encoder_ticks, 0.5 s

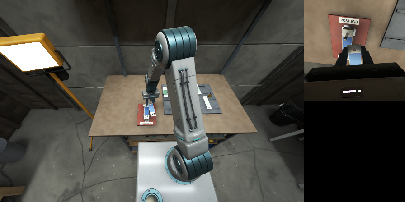R joints -18 35 0 116 8 33 0, 471 147 120, -8 5 -100, 18 -98 -7, 35. Torso joints 553. Base. Camera -3 148 795, 59 -2 -81, -3 -100 0
1846,2449,2045,3371,2142,2418,2045,35,553,0,0,2048

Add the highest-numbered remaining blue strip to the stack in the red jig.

1797,2461,2026,3354,2186,2416,2162,29,553,0,0,2048
